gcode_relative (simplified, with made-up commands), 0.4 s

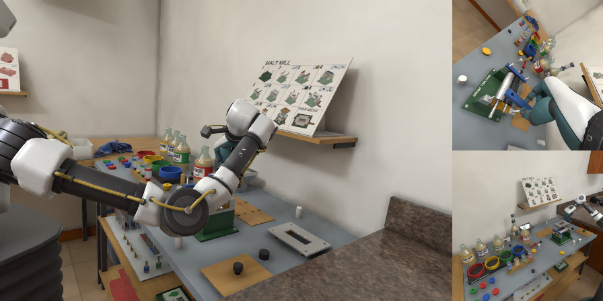R 529 -391 213, 19 -11 -97, 58 82 2, 3, tips 16 34 124, 15 59 125, 6 45 63, -10 43 56, -22 42 51. Base. Camera -254 -742 471, 89 41 -22, 43 -90 8

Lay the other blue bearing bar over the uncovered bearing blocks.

G91 G1 X-6.1 Y6.7 Z-27.8 A-0.4 B1.2 C3.4 S0.0
M100 (thumb) -1.0 -9.7 4.0
M100 (index) -1.1 8.9 3.9
M100 (middle) 0.0 0.0 -0.9
